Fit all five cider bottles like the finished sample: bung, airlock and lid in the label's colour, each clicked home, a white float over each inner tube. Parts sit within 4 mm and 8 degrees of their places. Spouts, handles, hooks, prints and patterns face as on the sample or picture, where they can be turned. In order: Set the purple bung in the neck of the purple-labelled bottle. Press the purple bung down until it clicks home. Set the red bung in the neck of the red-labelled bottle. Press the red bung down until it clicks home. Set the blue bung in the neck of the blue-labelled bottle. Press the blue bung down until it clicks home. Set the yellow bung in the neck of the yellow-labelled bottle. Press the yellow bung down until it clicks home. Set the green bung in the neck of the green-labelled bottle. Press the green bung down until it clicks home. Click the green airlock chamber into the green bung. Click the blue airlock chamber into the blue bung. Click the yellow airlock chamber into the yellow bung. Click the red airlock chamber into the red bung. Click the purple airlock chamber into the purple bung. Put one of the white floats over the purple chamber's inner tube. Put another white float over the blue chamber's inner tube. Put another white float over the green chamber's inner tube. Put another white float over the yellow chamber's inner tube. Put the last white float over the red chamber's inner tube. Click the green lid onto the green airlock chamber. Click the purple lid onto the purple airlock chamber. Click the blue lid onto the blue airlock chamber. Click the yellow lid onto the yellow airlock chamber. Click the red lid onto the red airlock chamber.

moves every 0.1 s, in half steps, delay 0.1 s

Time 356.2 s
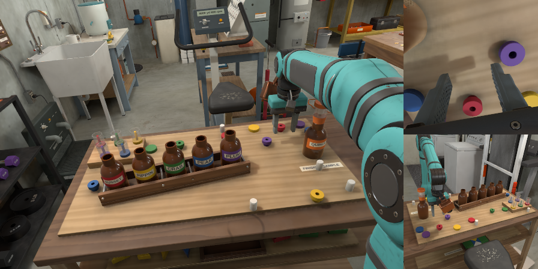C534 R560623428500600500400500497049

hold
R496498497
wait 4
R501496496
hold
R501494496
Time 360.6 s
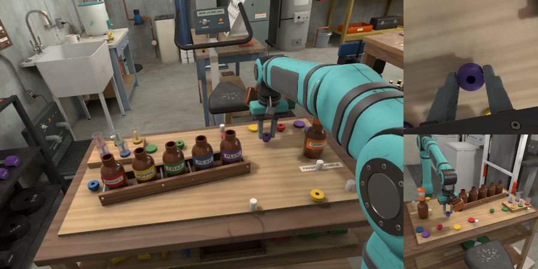C534 R545624425500600500400500495030

R426392442500464500500
R423390437500460500500
R421390437500458500500
R419394434500460502500
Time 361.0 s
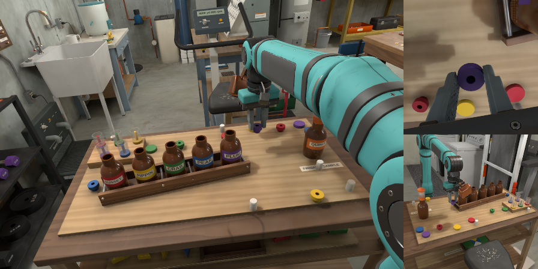C534 R535608417501600500403501477030

R417396434500462502500
R421408437498466502500
R428424442498472500500
R441452452498480500500
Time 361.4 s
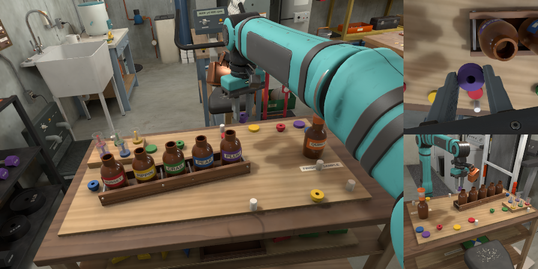C534 R522591407500600500410501457030

R459482465500486502500
R475500478
hold
R497504495
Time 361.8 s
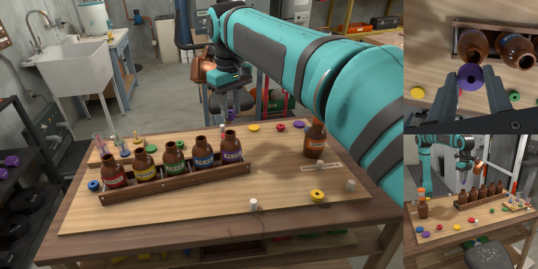C534 R514586400500600500414500448030

R501500496500500500500
hold
hold
R502510498
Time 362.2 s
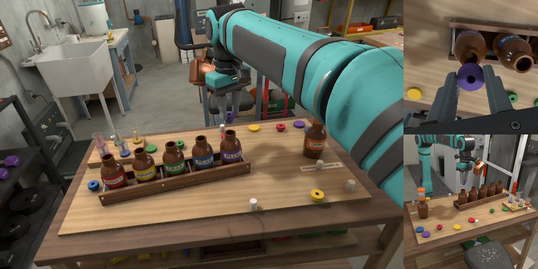C534 R513587400500600500415500448030

R502524498
R502542498
R503550496
R503546496500508500500
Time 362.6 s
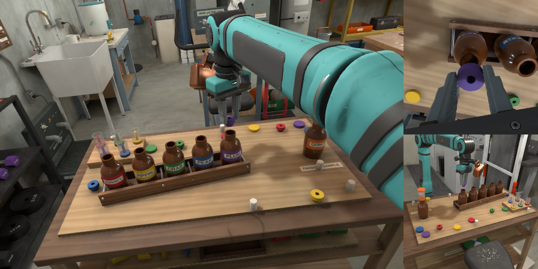C534 R513591400500600500415500448030

R503534496500518500500
R502520498502530500500
R500510498502542500500
R500504498500548500500
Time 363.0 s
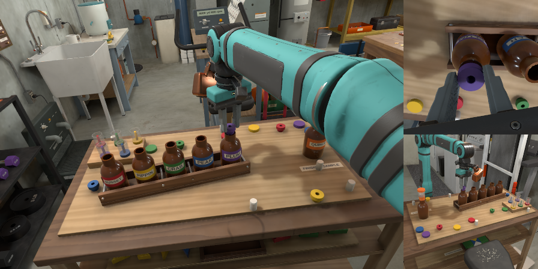C534 R513597400500600500410500457030

R500504498500552500500
R500506498500552500500
R500506498500552500500
R500508498500552500500
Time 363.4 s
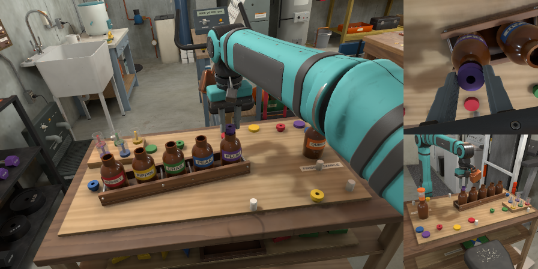C534 R513597400500600500401500483030

R500510498500552500500
R502512498500554500500
R502514498500550500500
R502512498500538500500
